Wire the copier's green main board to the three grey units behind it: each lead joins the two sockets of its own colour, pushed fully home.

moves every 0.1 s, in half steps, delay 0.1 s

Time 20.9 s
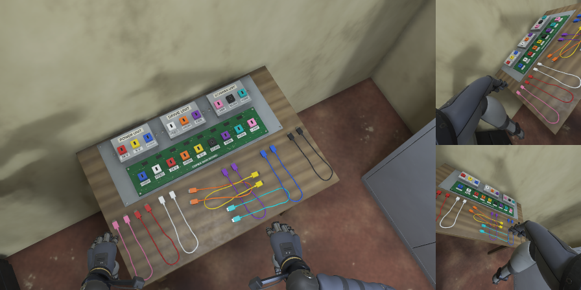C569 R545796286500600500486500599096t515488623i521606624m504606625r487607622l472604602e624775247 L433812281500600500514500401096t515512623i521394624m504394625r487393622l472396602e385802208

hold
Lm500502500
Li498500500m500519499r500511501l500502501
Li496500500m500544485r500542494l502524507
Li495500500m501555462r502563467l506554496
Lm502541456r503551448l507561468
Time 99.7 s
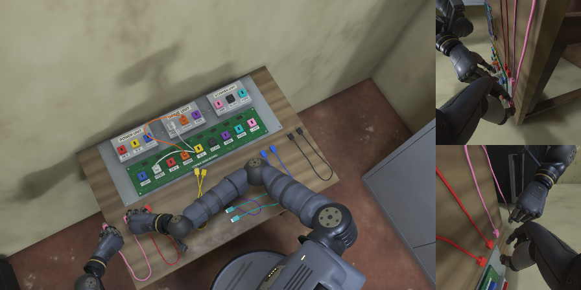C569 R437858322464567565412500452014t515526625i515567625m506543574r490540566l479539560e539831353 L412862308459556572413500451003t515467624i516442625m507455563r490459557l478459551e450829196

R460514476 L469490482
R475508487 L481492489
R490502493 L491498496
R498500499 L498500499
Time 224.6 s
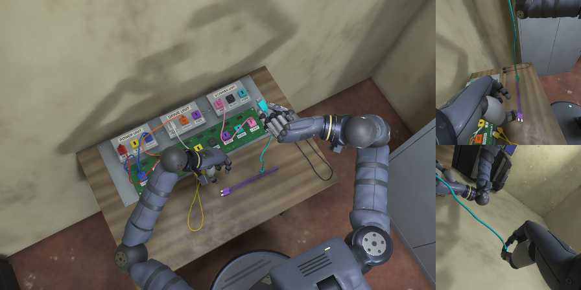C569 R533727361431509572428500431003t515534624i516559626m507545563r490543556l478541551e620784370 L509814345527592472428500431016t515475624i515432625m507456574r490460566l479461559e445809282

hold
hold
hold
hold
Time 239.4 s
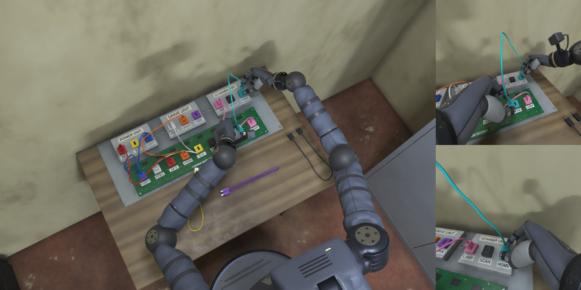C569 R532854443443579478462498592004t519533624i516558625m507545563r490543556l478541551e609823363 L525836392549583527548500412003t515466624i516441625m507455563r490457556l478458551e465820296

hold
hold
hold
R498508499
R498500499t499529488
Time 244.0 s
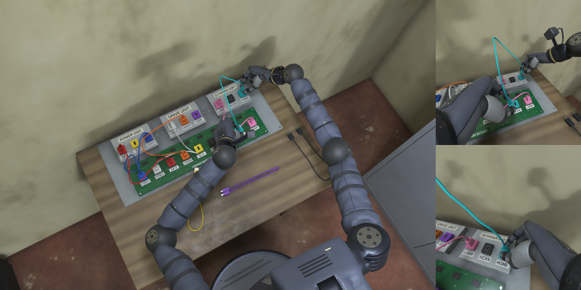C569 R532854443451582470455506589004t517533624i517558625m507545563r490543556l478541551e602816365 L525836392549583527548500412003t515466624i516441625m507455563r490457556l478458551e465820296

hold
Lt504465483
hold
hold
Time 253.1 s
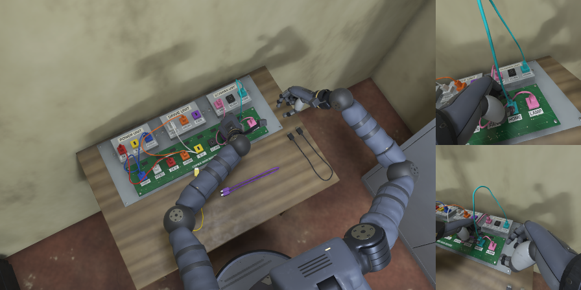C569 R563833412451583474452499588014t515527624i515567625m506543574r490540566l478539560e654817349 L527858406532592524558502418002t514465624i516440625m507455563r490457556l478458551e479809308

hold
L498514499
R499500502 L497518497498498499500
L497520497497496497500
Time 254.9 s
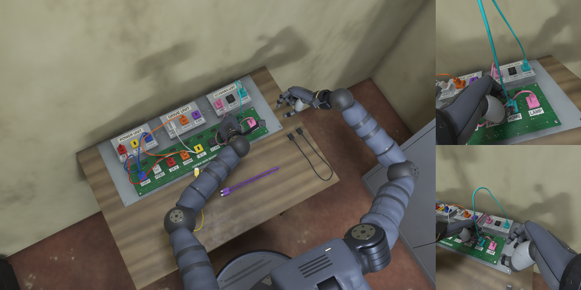C569 R564833411451583474451499587013t515527624i515567625m506543574r490540566l478539560e654817349 L527860406533591525559500419002t514465624i517440625m507455563r490457556l478458551e479810307

R512500429519484496500t500503500i500495500 L501506498t501510501i499492500m499501509r500503508l501502504
R508498423525478494500i500495500 L497500497t501510501i499491500r500502506l501501503
R501500428525476494500t499503500i500495500 L494492495i499492501m500501504r500501505l500500502
R491502446525476494500t499503500i500495500 L484476493498500499500t500503500i499495500m500500502r500500502l500500502
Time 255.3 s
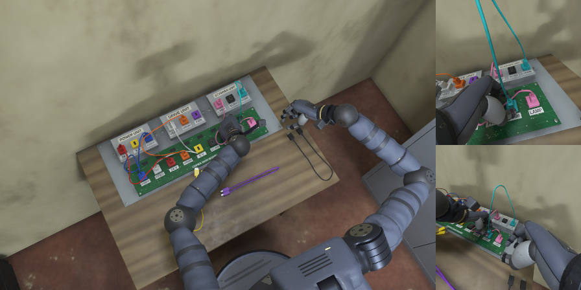C569 R566833397457588481441488580005t516532624i516560626m506543574r490540566l478539560e665812341 L527861405533591524559500419012t515473624i516434625m506456572r490460564l478460556e479810307

R484502462525476494500t500503500i501495500 L476464489495502496500t501500500i499500500
R479504473525474494500t500503501i501495500 L473448488492504492500t500499500i500502500e466468493
R478504479524474491500t500503501i501495500 L474434484489504491500l501500501e464458493
R478502479524474491500t500504500 L480424480487506490500
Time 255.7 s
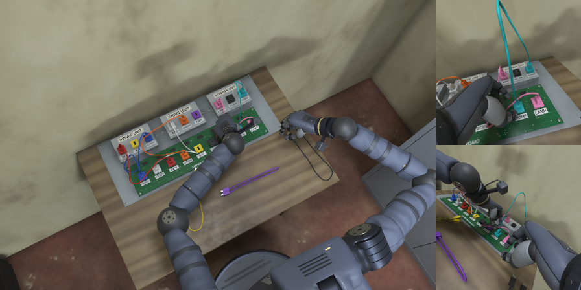C569 R564834388464593492427477564000t515535624i516555626m506543574r490540566l478539560e668809339 L522853403536591520558495419016t515475624i515430625m506457574r490460566l478460558e473806306

R477504479523474493500t500506500 L486424472488508488500
R477504479523474493500t500506500 L496438455488510488500l500501501
R477504479523474493500t500504499i500496499 L504458436488510488500
R477504479521472492500t501515494i502484494m500500498r500500498l501500498 L512478418488510488500
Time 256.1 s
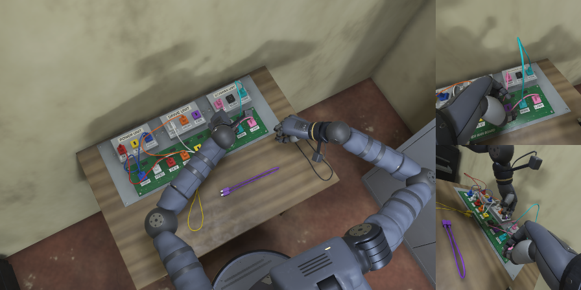C569 R559835384471596502414472543000t515539625i517552626m506543574r490540566l478539560e665813341 L520837396545589510552483417016t515475624i515431626m506457574r490460566l479460559e465799303

R477504479521472492500t501507497i501492497m500500497r500500497l501500497 L516494406488512488500e451506463
R478504479521472492500t501504498i501495498m500500497r500500497 L513502407490512487500
R478504479521472492500t500502499i501500500m500500497r500500497l500500498 L508504418490512487500
R477504479518470493500i500501500m500500499r500501499 L495502437490514487500
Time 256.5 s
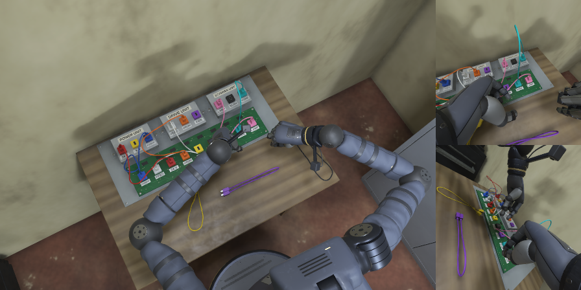C569 R554836379475596513406473519000t514539625i517549625m506543572r490540563l479539557e661816343 L523834376553585499543472414016t515475624i515431626m506457574r490460566l478461559e455801295

R478504479518470493500t501505499i500501500m500500501r500501501l500500501 L484500453492516488500
R478504479518470493500r500500502 L475500467494516489500
R478504479518470495500 L472500474497516488500
R478506479518470495500t500504499i500501500m500500501 L470498478499518488500
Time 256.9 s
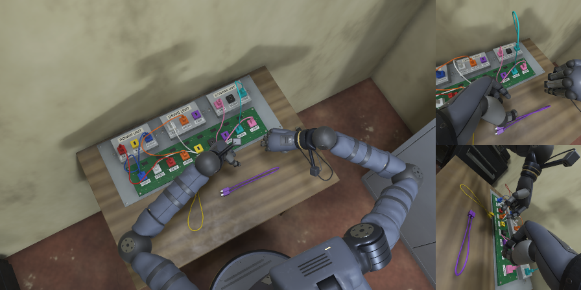C569 R549837375476595522403477493000t515538625i517549625m506543571r490541563l479539557e657818346 L521833364560579489531464412016t515475624i515431626m506457574r490460566l478461559e448804287

R480504480516468494500t500503499r500500501l500500501 L469498477500518491500
R480504480515468496500i500502500m500500501 L469496477501518492500
R480504482515468496500 L471498476503518493500
R480506482515468496500 L470496478505516494500
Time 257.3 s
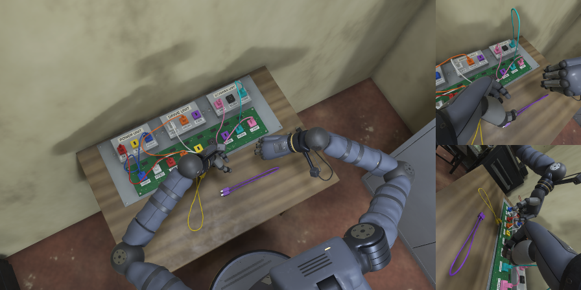C569 R545838371474592528407484467000t514538625i517549625m506543572r490540565l479539558e652821349 L514833359563575480516463409016t515475624i515431626m506457574r490460566l478461559e443807280

R480504480514468498500i500501500 L471496476505516494500
R480504480512466497500 L471496476507518494500e482502468
R480504482512466499500 L469498475508518497500
R480504482511466500500 L469498475508518497500
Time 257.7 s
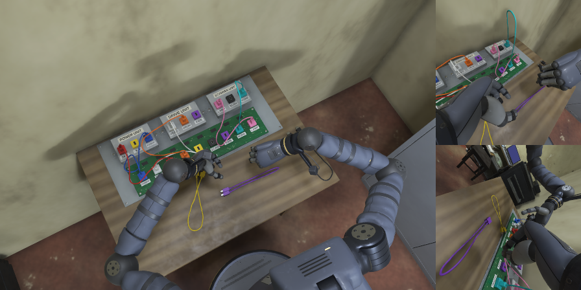C569 R540839367469590531418491443000t514538625i518549625m506543573r490540565l478539559e646822352 L508832353564573475502467406016t515475624i515431626m506457574r490460566l478461559e439808273

R480504482511466500500 L471496476510516498500
R480504480511466500500 L471494476511516500500
R480506480509466500500 L471496476511516500500
R481504483508466501500 L471496476511516500500
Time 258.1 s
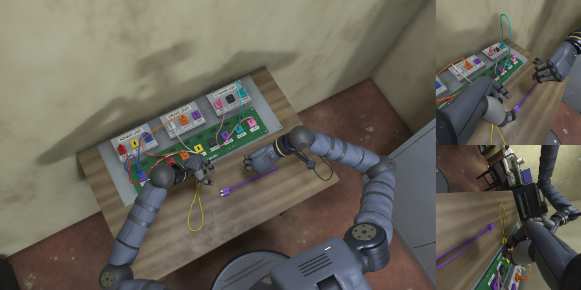C569 R535840363460587529436497423000t514538625i518549625m506543573r490540565l478539559e639824354 L501831348561574473489474404016t515475624i515431626m506457574r490460566l478461559e436809266

R481504485507464503500 L471496476510516502500
R481504485505464502500 L471494476512516503500
R481504483505466504500i500502500 L472494474512516503500
R481504483505466504500 L472494474511514505500
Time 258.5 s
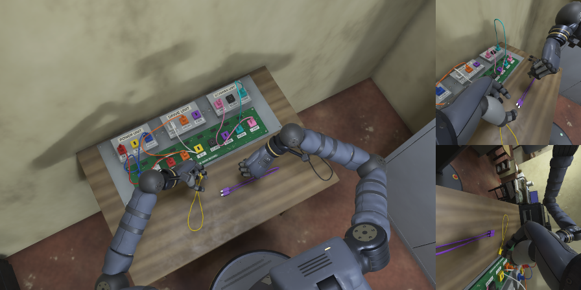C569 R530841359452585522460501408000t514538625i518549625m506543573r490540565l478539559e632826357 L494830343557578472478482404016t515475624i515431626m506457574r490460566l478461559e434810260

R480504482505464504500 L472496474511514505500
R481506485501464507500 L471496476511514505500
R481506485501466507500 L471496476512514508500
R481504485501466507500 L474494475512514508500
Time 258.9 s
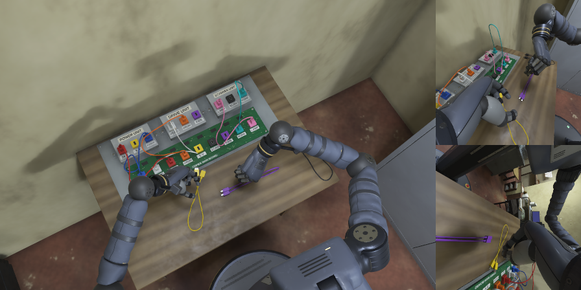C569 R526842354444582509486502401000t514538625i518549625m506543573r490540565l478539559e624827358 L487829337551582474468490406016t515475624i515431626m506457574r490460566l478461559e432809254

R481504485500464509500 L472494474512514508500
R480510487498466510500 L472494474509514509500
R480516487496466509500 L472494474509514509500
R482532487496466509500 L471496476509514509500
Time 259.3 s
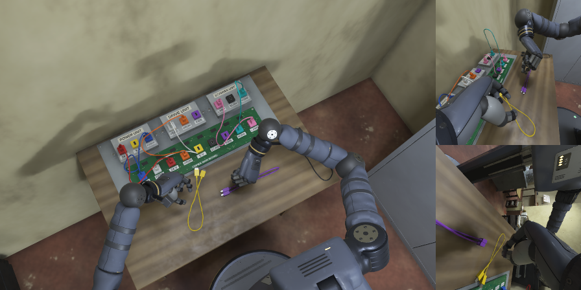C569 R521843350438578493513502401000t514538625i518549625m506543573r490540565l478539559e615829359 L481828331542587476458496409016t515475624i515431626m506457574r490460566l478461559e430808248

R485542489496470509500 L475496478510512507500
R492530494498482505500 L484496486506508505500
hold
hold
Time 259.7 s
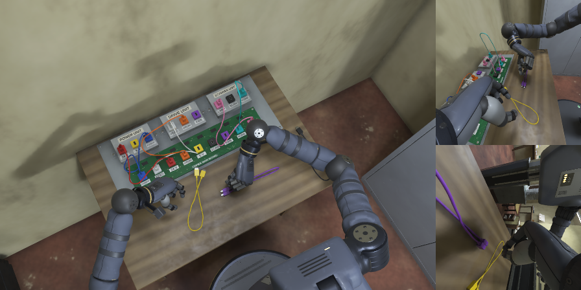C569 R518850348436574477533500406000t514538625i518549625m506543573r490540565l478539559e608832357 L475827327536591479451499413016t515475624i515431626m506457574r490460566l478461559e429807243

hold
hold
hold
hold
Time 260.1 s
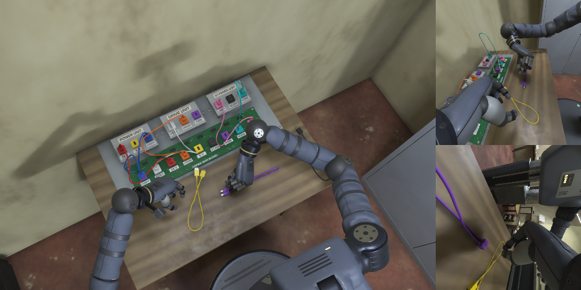C569 R518850348436574478534500406000t514538625i518549625m506543573r490540565l478539559e608832357 L475827327535591479450499413016t515475624i515431626m506457574r490460566l478461559e429807243

hold
R495528496499494502500 L491498491502502501500
R490552493498486504500e486512492 L481498483504504502500e495488478
R492546494498488504500 L483498484503504503500
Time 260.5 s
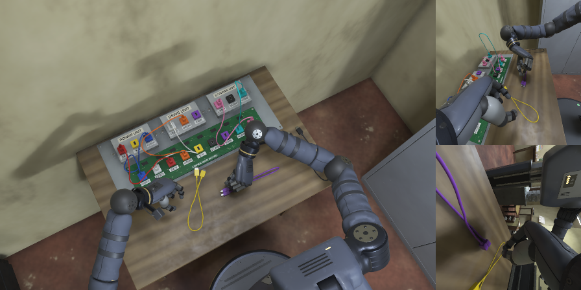C569 R517854347436573475537500407000t514538625i518549625m506543573r490540565l478539559e608833357 L474827326535591479450500414016t515475624i515431626m506457574r490460566l478461559e429807243

R495528498 L489498491
R499514497 L495498496
hold
hold
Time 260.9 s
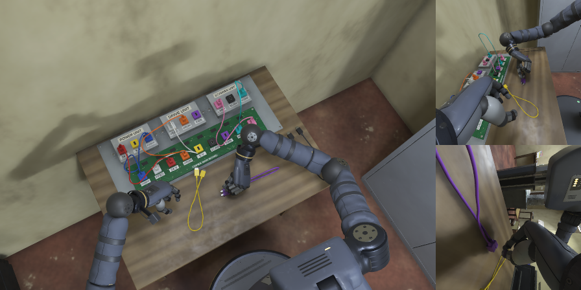C569 R516859346436572472540500408000t514538625i518549625m506543573r490540565l478539559e606834356 L472827324533592480449500414016t515475624i515431626m506457574r490460566l478461559e428805240

R500500500
hold
Ri500502500
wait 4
Rt500503498
hold
hold
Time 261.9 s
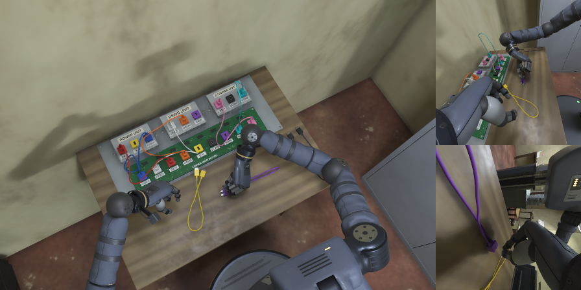C569 R516859346436572472540500408000t514538625i518549625m506543573r490540565l478539559e606834355 L472827324533592480448500414016t515475624i515431626m506457574r490460566l478461559e428805240

Rt500505498i500500499m500500498r500500499l500500499
R500502500m500500497r500500498l500501498
R501512498496500498500r500500497l501500497
R501524498495500498500m500500498l501501498
R501524498495500498500m500500498r500501498
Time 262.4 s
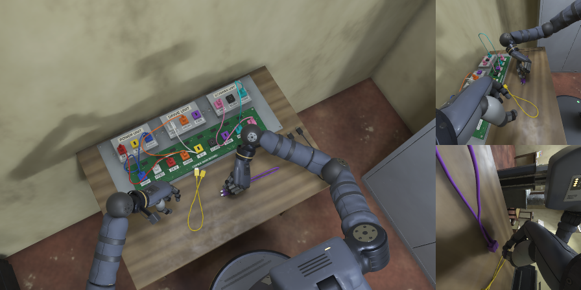C569 R516861346437572472540499408000t514538624i518549625m506544570r490540563l478540557e606835355 L472827324533592480448500414016t515475624i515431626m506457574r490460566l478461559e428805240

R501520498l500500499
R502514496
R503510499i500501500
R503510499t500498500i499509502m500500501r500500501l500500501
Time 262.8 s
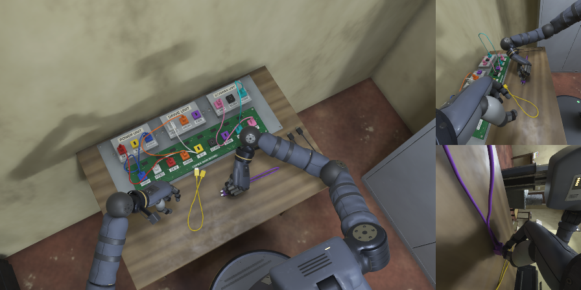C569 R516865346437572470540496408000t514538624i518548625m506544568r490541561l479540555e605836354 L472827324533592480448500414016t515475624i515431626m506457574r490460566l478461559e428805240

Rt500485501i498522503m500500504r500499503l500499502
Rt500478500i498531502m500500506r500498503l500499504
Ri498534501r500499503
R498506499i500522495 L500500500
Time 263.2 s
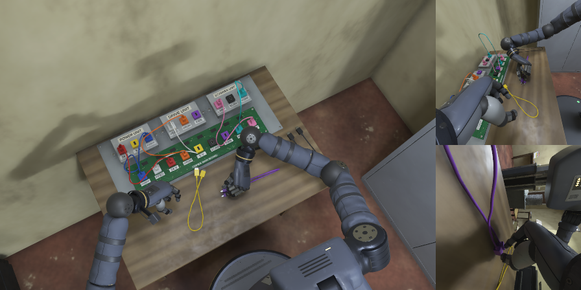C569 R517865345437572470540496408013t514525625i516564628m506543572r490540563l478539557e606837354 L472827324533592480448500414016t515475624i515431626m506457574r490460566l478461559e428805240

Rt501497500i500508497r500500502
Ri500498499r500501501
R502498501499500502500t501508500i500497501
R502494501499500506500t500507500i499489501
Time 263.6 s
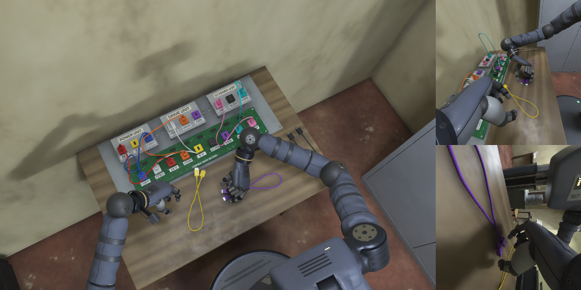C569 R516866345437572470540496408033t515515624i516582624m506543574r490540566l478539559e605837354 L472827324533592480448500414016t515475624i515431626m506457574r490460566l478461559e428805240

R503490499497498512500t500509500i500489501
R509486495494498519500t500502500i500489500
R514484489495498522500t500502500i500495500
R517486486496496520500t500502500i499497500
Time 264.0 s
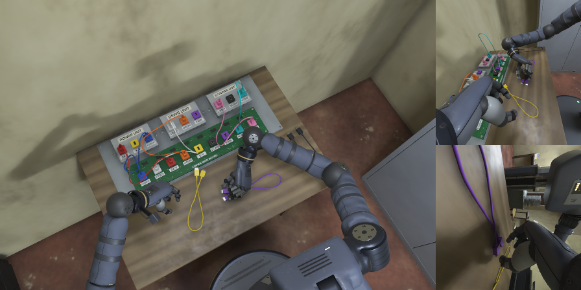C569 R517864345432565468541498409018t515524624i515571626m506543574r491541566l478539559e608838353 L472827324533592480448500414016t515475624i515431626m506457574r490460566l478461559e428805240

R515490487495496515500
R508496492t500502500i500495499
R503500497499500502500t501513497i502485496m500500498r500500498l501501499
R500500500t500503499i500496499m500500499r499500500l501500500
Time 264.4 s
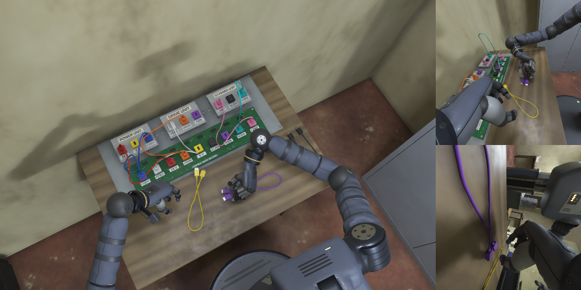C569 R520861342426556464543500410015t515525624i515567626m506543574r490541566l478539559e613841350 L472827324533592480449500414016t515475624i515431626m506457574r490460566l478461559e428805240

Rt500499501i499505501m500500501l500500501
Ri499509502r500500501
Rm500500501
Rt500499500
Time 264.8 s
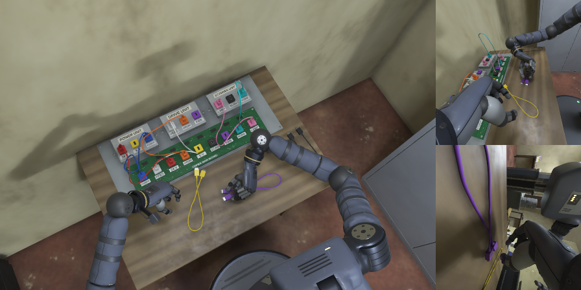C569 R520861342425556464543500410012t515528624i515566625m506543575r490540566l478539560e613841350 L472827324533592480448500414016t515475624i515431626m506457574r490460566l478461559e428805240

hold
R499500502502500501500
R493506510508498506500
R487512518516496509500
R488520517518496508500
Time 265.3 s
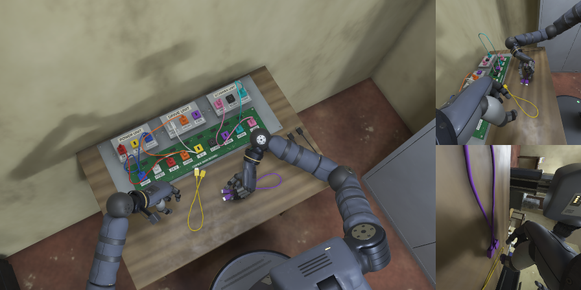C569 R519862344424555466544505410013t515527624i515567625m506544575r490541566l478539560e613840351 L472827324533592480448500414016t515475624i515431626m506457574r490460566l478461559e428805240

R491522509516498507500
R496518505511498505500
R502510501
R504506495
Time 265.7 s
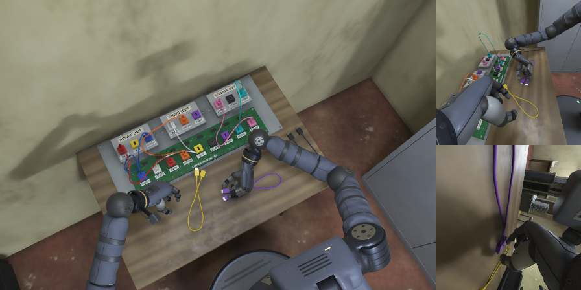C569 R517866346422555470545516412014t515527624i515567625m506544575r490541566l478539560e612840351 L472827324533592480448500414016t515475624i515431626m506457574r490460566l478461559e428805240

R507506490
R509504484
R511504481
R511504481i500504501e519502497
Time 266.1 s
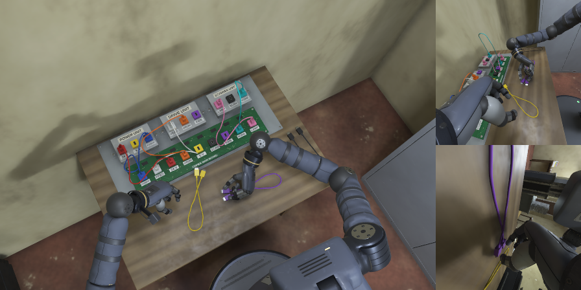C569 R518866344422555470545516412012t515527624i515564625m506543575r490541566l478539560e613841350 L472827324533592480448500414016t515475624i515431626m506457574r490460566l478461559e428805240

R509504484i500503501
R505492494
R503484497498500499500
R505482494493500497500i500499500
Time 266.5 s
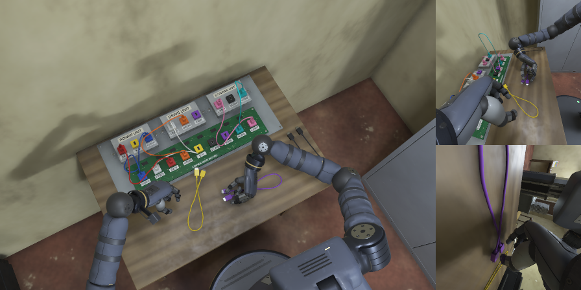C569 R520865341422555470545516412014t515527624i515568626m506543575r490541566l478539560e616841350 L472827324533592480448500414016t515475624i515431626m506457574r490460566l478461559e428805240

R508484486485500493500
R511486485482500492500
R510486487482500492500
R506492492489500495500
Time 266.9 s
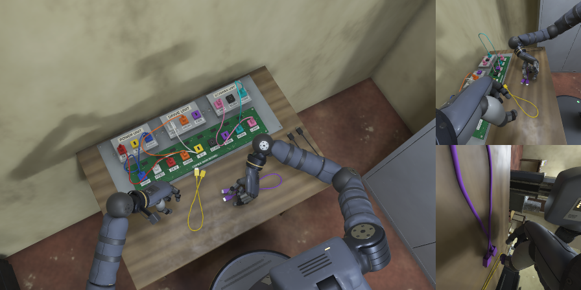C569 R522862338425556464545504411014t515527624i515567626m506543575r490541566l478539560e616841350 L472827324533592480448500414016t515475624i515431626m506457574r490460566l478461559e428805240

R502498496496500498500
R501500498
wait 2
R496500500504500491500t500504500i500496500
R488500501510500483500t500504499i500495498m500500499l501500499
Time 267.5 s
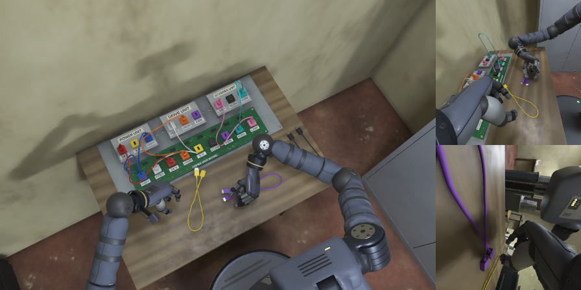C569 R522861337426555462545500411014t515527624i515567626m506543575r490541566l478539560e616842349 L472827324533592480448500414016t515475624i515431626m506457574r490460566l478461559e428805240

R484498502512500477500t500503500i500497499l501500500
R480498500515500472500t500504499i500495499
R480498500516498470500t501509498i501490498m500500497r500500498l500500498
R480500500516498468500t500500501i500501501m500500501r500500501l499500500
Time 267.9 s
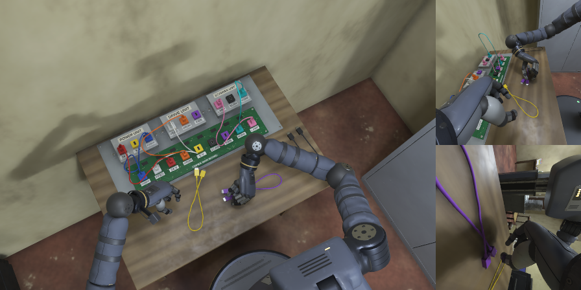C569 R520862338437571468545501411007t515531624i515563625m506543574r490541566l479539560e609838353 L472827324533592480448500414016t515475624i515431626m506457574r490460566l478461559e428805240

R478500499516500468500t500503500i500499500m500500501r499500500l500500499
R478500499516500470500t499495501i499507501r500500501l500500501
R480504500516498470500e446468513
R485508500516498470500e450460515
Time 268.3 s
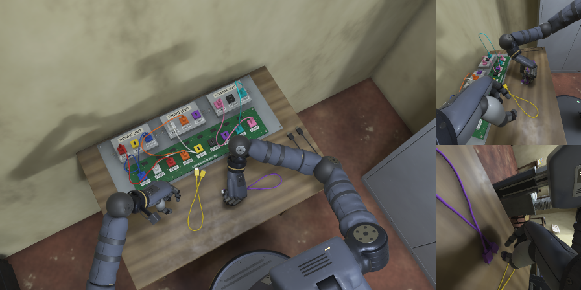C569 R516863338456587477547500411002t515534624i516560625m506543574r490540566l479539559e597832356 L472827324533592480448500414016t515475624i515431626m506457574r490460566l478461559e428805240

R489516500514500473500e459464513
R495522498511500481500e472480505
R498520499504500491500
R502514501
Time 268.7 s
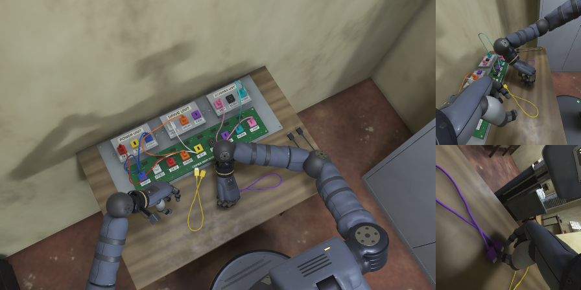C569 R514866338475596487547500412008t515531624i515564625m506544574r490540566l478539559e588825359 L472827324533592480448500414016t515475624i515431626m506457574r490460566l478461559e428805240

R502508501500500500500
R500502500
hold
Rt500503500i500498500
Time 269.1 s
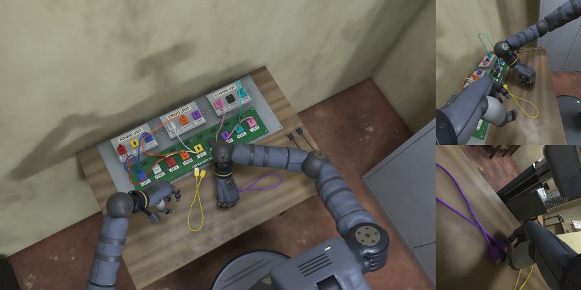C569 R514868338476596487547500412008t515531624i515564625m506544574r490540566l479539559e587826358 L472827324533592480448500414016t515475624i515431626m506457574r490460566l478461559e428805240

Rt500504500
Ri500497500
Rt500504500
Ri500497500
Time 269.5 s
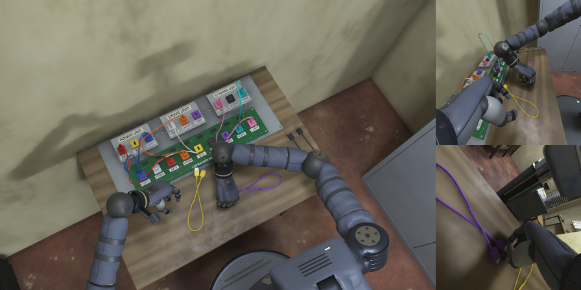C569 R514868338476596487547500412003t515534624i515561625m506543574r490540566l479539559e587826358 L472827324533592480448500414016t515475624i515431626m506457574r490460566l478461559e428805240

Rt500503500i500497500
Rt501500500i500501500
Rt501506498i501494498m500500499r500500499l500500499
Rt501513495i502488495m500500497r500500497l501500497
